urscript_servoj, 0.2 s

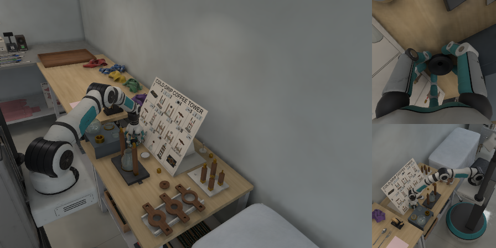R joints -42 73 58 0 48 -55, 564 458 20, 0 0 -100, -12 99 0, 61, tips 0 -22 147, 37 -12 147, 31 43 146, -24 33 147, -25 -8 146. Torso joints 700. Base. Camera 35 -762 1012, 51 67 -54, 82 -57 6
servoj([-0.7351, 1.2763, 1.0182, 0.0060, 0.8423, -0.9620])
rq_move(156)
set_thumb([0.000, -0.022, 0.147])
set_index([0.037, -0.012, 0.147])
set_middle([0.031, 0.043, 0.146])
set_ring([-0.024, 0.033, 0.147])
set_little([-0.025, -0.008, 0.146])
set_torso([0.700])
set_base([0.000, 0.000, 0.0000])

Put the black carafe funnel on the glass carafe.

servoj([-0.7354, 1.2783, 1.0155, 0.0059, 0.8432, -0.9615])
rq_move(171)
set_thumb([0.000, -0.016, 0.146])
set_index([0.032, -0.011, 0.147])
set_middle([0.028, 0.038, 0.146])
set_ring([-0.021, 0.029, 0.146])
set_little([-0.022, -0.007, 0.146])
